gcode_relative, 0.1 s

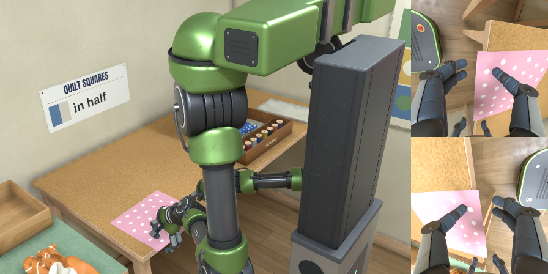R 415 -101 24, 31 -1 -95, -95 1 -31, 45, tips 0 -31 146, 12 31 146, -12 30 147. L 415 91 24, 31 1 -95, 95 0 31, 45, tips 0 32 145, 12 -30 147, -12 -30 147. Base. Camera -373 752 965, 58 -66 -48, -76 -65 -4

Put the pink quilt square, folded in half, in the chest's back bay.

T1 G91 G1 X0.1 Y0.0 Z-2.8 A0.0 B-3.3 C-0.1 S44.8
T2 G91 G1 X-0.1 Y0.8 Z-2.6 A0.0 B-3.3 C0.0 S45.1
